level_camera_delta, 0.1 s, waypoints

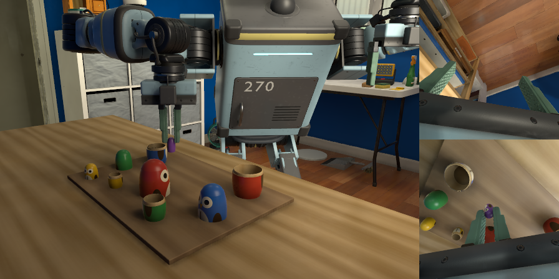R -84 191 683, 0 100 -1, 100 0 2, 15. L 427 77 759, 0 100 0, 100 0 6, 110. Base. Camera 281, 0 28 96, 100 0 0

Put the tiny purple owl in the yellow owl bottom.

R408495431500602500485 L500500500 B500500500
